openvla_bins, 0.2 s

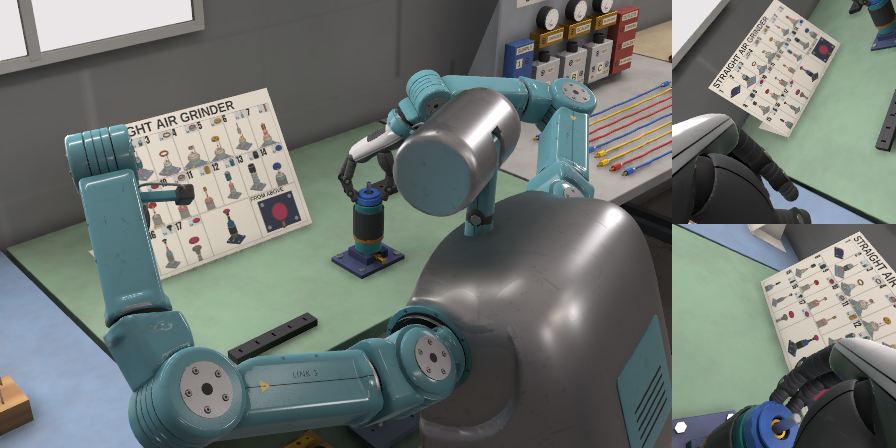R 62 -57 1596, 1 88 48, -99 -5 11, 40, tips 14 19 124, 24 74 125, 6 74 125. L -257 51 1102, 1 88 48, 19 47 -86, 3, tips 15 -34 124, 16 -60 126, 6 -44 74. Base. Camera 861, -1 -88 -48

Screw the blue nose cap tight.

127 128 128 128 198 167 65 128 129 128 128 128 128 128 128 128 128 128 128 128 128 128 9 128 128 128 128 128 128 128 128 128 128 128 128
